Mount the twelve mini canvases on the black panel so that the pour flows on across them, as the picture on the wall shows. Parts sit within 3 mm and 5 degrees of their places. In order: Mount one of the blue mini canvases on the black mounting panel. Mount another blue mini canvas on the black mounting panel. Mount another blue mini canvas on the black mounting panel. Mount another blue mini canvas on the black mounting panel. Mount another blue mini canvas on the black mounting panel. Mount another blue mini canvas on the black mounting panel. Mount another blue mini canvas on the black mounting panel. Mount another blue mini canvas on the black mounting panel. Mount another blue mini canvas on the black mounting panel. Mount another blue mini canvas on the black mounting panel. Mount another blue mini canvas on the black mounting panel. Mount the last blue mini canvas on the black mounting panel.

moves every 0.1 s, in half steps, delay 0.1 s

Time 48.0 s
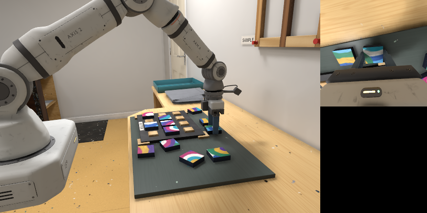C517 R547586443500600500504500400053e482467412

R501488498
R501470498
R497458503500512500500
R493458510500528500500
R485462521500548500500
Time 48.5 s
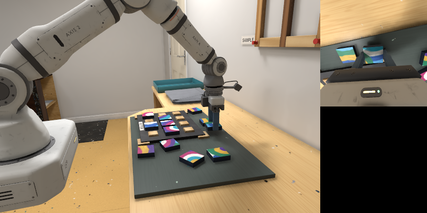C517 R547581443500600500500500400053e481464411

R478466533500568500500
R472470544500580500500
R467478547500582500500
R466484550501582502500
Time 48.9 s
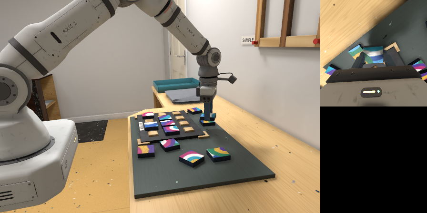C517 R543574450500600500456500410053e476460413

R466488550501582502500
R466492552500582500500
R466494552500582500500
R466496550500584500500
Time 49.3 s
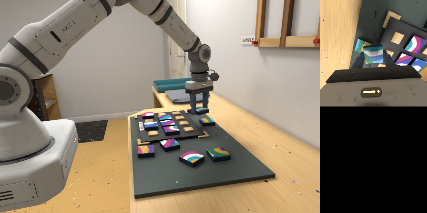C517 R536571461500600500412500452053e472458418

R466500550502584501500
R466502552502582501500
R464502552500582500500
R466504552500582500500
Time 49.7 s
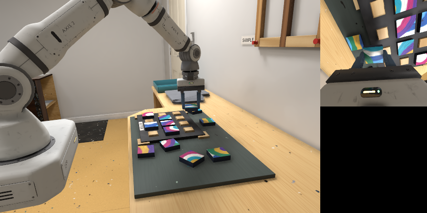C517 R528571473500600500402500519053e467459425

R466506552502584501500
R466508550501584502500
R466510550499582502500
R469514547500580500500
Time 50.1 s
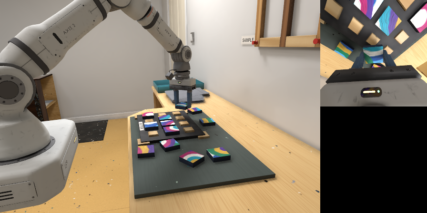C517 R520572485500600500431500572053e464462432

R474516538500578500500
R481514528502566501500
R486514519502550501500
R492510512500530500500
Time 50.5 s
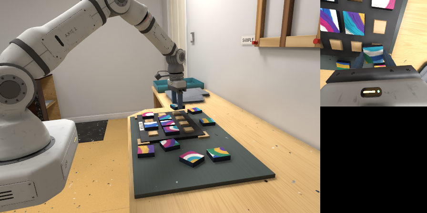C517 R516575492500600500472501596053e463464435

R496504505500512500500
hold
hold
hold
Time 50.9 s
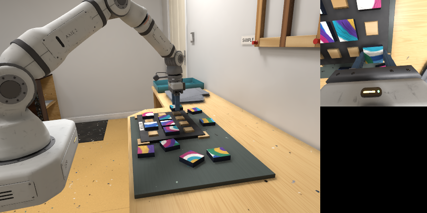C517 R515577493500600500485500599053e462465436

R500512500
R502522501
R502526501
R500522500
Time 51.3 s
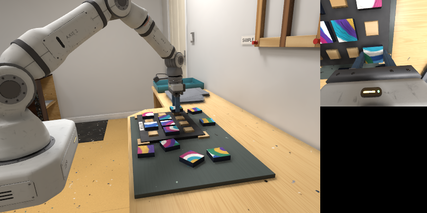C517 R515579493500600500485500599053e463467437

R500516500
R500512500
hold
hold
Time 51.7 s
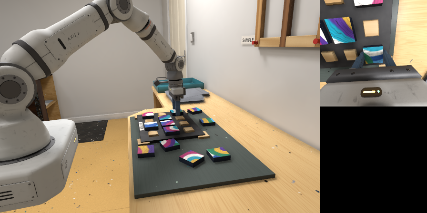C517 R515583493500600500485500599053e464469438

R500502500500502500513
hold
hold
hold
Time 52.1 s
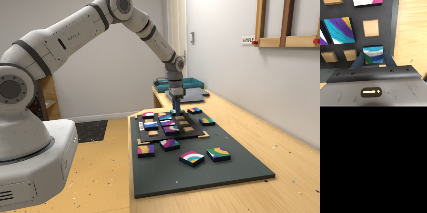C517 R515583493500600500486500599065e464469438

hold
hold
R500496500
R499480498
R502462501500498500500
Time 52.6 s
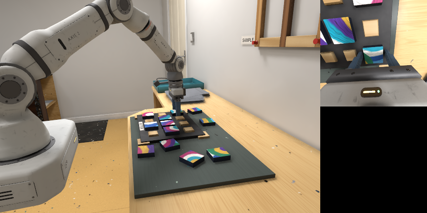C517 R515583493500600500486500599066e463468438

R520458510500494500500
R542466521500490500500
R564482532500486500500
R578492540500482500500
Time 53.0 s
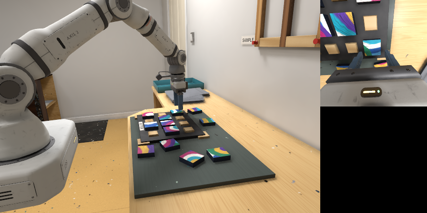C517 R519576495500600500482500598066e464469437

R574504539500480500500
R564510532500482500500
R546512522501486498500
R531512516501490498500
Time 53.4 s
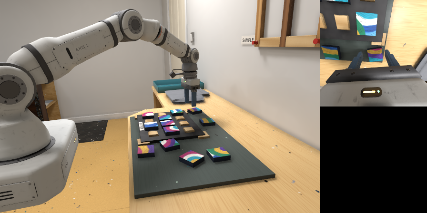C517 R535576503499600499469501595066e472486441

R514508508
R505502504
hold
hold
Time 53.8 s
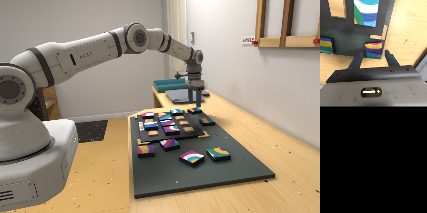C517 R539578505500600499464501593066e474494442

R500514500500498500500
R500528500
R500534500
R500532500
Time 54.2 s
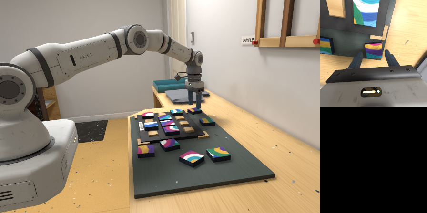C517 R539580505500600499464501593066e475496442

R500524500
R500516500
R500508500
hold
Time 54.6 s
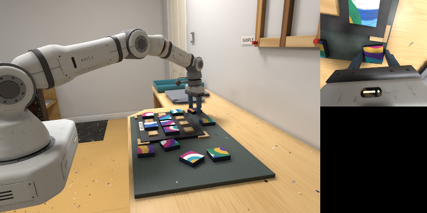C517 R539586505500600499464501593066e475499443

hold
R500498500500500500479
hold
hold
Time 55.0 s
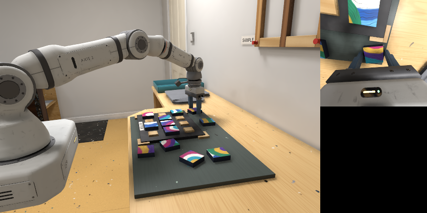C517 R539586505500600499464501593060e475500443

hold
hold
hold
R498496499
R498480499
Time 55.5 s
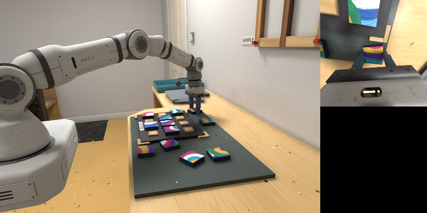C517 R539586505500600499464501593053e475500443

R496462499500504500500
R484448491500518500500
R465442479500538500500
R439448461500560500500
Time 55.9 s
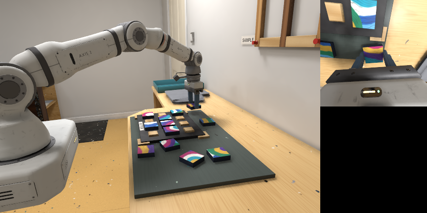C517 R537578504500600499473501596053e474493442

R416462448500574500500
R405476440500580500500
R400486437499582502500
R401496435499584502500
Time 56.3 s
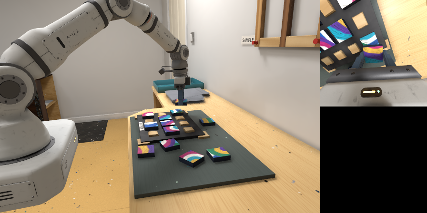C517 R516570491501600500534500594053e461461434

R400502437499584502500
R400508437499582502500
R404514438499582502500
R416520446499580502500
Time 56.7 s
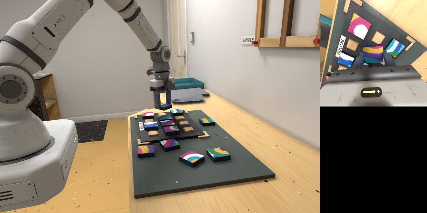C517 R497571480501600500577500563053e453450429

R432524457500574500500
R450524471500558500500
R468520480499540502500
R486512490499520502500
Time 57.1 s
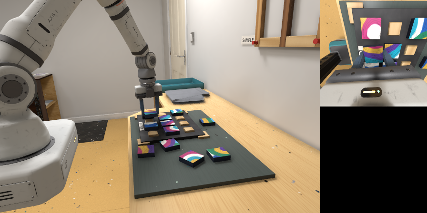C517 R484576472501600500598499520053e447444426

hold
hold
hold
R500510500
R499522502
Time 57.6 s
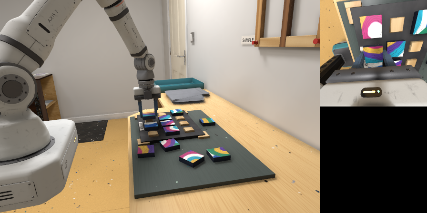C517 R483577471500600500599500515053e447444426

R499524502
R502520501
R500516500
R500514500
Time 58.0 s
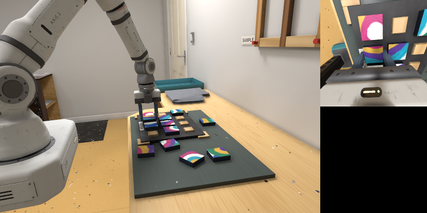C517 R483582471500600500599500515053e449447428

hold
R500504500
hold
hold
R500500500
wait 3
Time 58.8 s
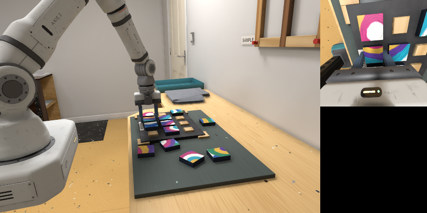C517 R483583471500600500599500515053e449448429

R500500500500500500510
R500500500500500500507
hold
hold
R500492500
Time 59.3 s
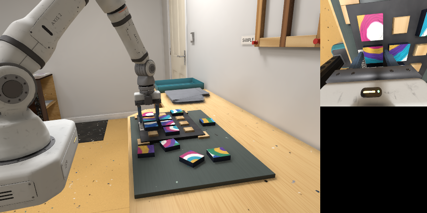C517 R483583471500600500599500515060e449448429

R500476500
R503462490500498500500
R509452469500496500500
R522450442500494500500
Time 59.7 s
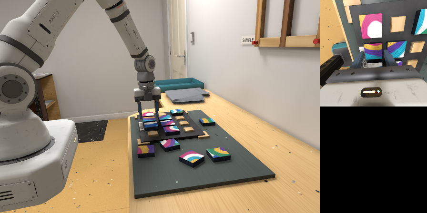C517 R484576468500600500599500516060e447443424

R531462411500492500500
R539478391500490500500
R543490384498488499500
R544500382498488499500
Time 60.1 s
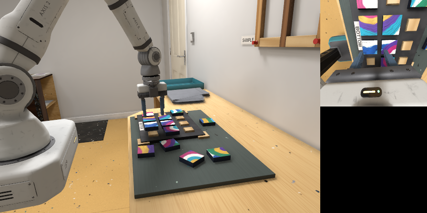C517 R490570450500600500598500522060e448437414

R544510382498490499500
R542516387498490499500
R536522402498490499500
R527524423498490499500
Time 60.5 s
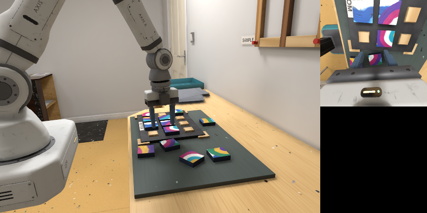C517 R499572425500600500595500530060e453435402

R520524448500492500500
R514520469
R507510485499498498500
R501502496
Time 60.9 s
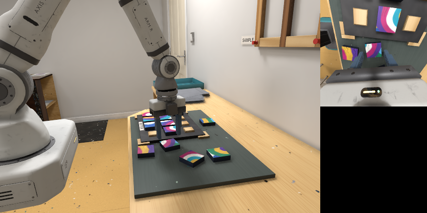C517 R503577415500600500594500534060e459437397

hold
hold
R499514502
R499528502
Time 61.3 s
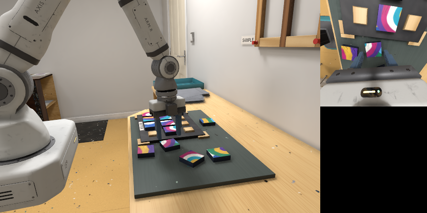C517 R502578415501600499594499535060e460438397

R502536501
R502532501
R500524500
R498516499
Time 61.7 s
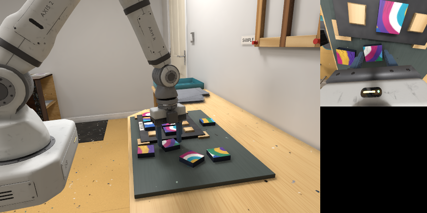C517 R503584415501600499594500535060e463441399

R500508500
hold
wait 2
R500500500500498500485
hold
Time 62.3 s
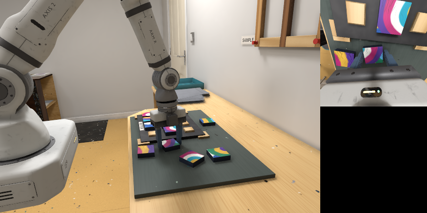C517 R503586415501600499594499535060e465443400

hold
hold
hold
hold
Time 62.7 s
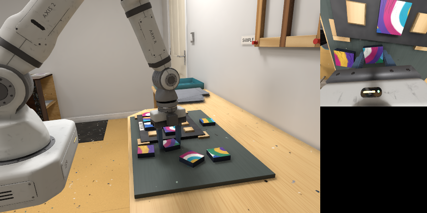C517 R503586415501600499593499536053e465443400

R498488499
R498470499
R502456509500492500500
R510450524499476502500
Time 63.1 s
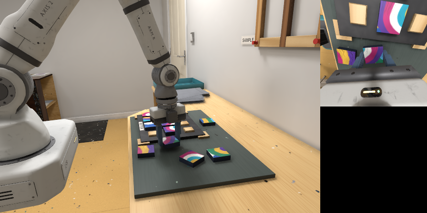C517 R503580416501600499593499538053e461439398

R519454548499456502500
R529464571500438500500
R534476588500428500500
R536488594500424500500
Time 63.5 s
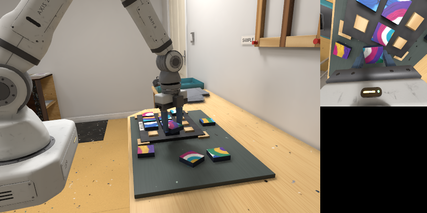C517 R508573430501600499569500572053e459439403

R536498594502424501500
R536502594502426501500
R534508588500428500500
R528514575500430500500
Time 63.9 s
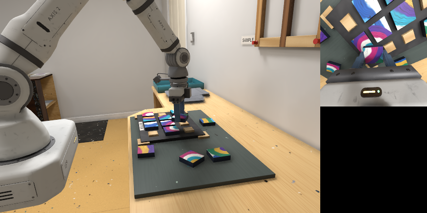C517 R516573447500600500527500596053e462445411

R521516556500440500500
R516516538500456500500
R510512524501472498500
hold
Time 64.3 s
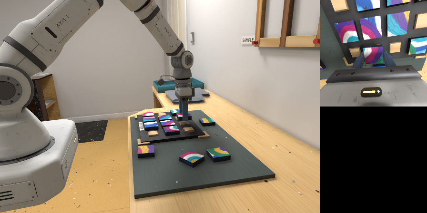C517 R520576458500600499488501599053e465452418

R500500500
hold
hold
R499512498
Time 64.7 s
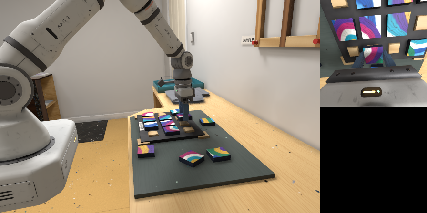C517 R520577459501600499485501599053e466453419

R497524497
R499528498
R500522500
R500516500
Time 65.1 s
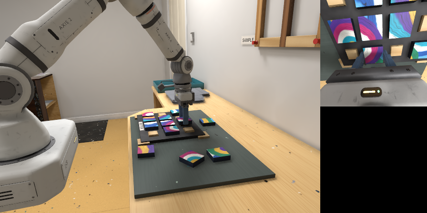C517 R520582459500600499485501599053e467455420

R500512500
R500508500
hold
hold
R500500500
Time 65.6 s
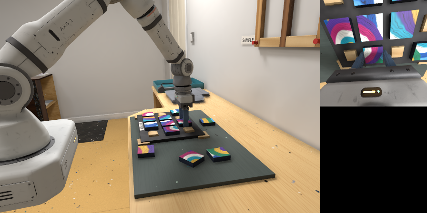C517 R520583459501600500485500599053e468456421

hold
hold
hold
R500500500500500500513
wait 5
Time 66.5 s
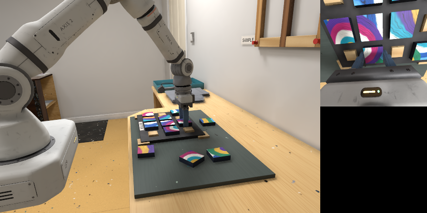C517 R520583459501600499485501599053e468456421

hold
hold
R500494500
R498476499
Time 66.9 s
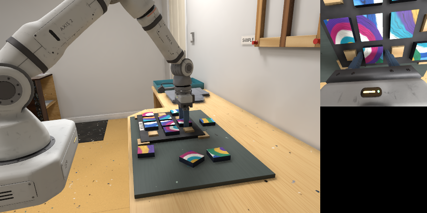C517 R520583459501600499485501599066e468456421

R498460491500498500500
R498448472500492500500
R500448446500486500500
R499458414500480500500
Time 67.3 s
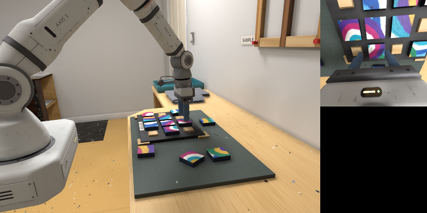C517 R520574455501600499481501598066e465451417

R499472393500476500500
R498484382499474502500
R498494380499472502500
R498502380500472500500
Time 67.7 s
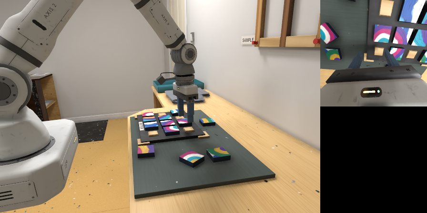C517 R519569429500600500461500592066e462441401

R500506381498474499500
R498512382498474499500
R498518389498474499500
R500524404498476499500
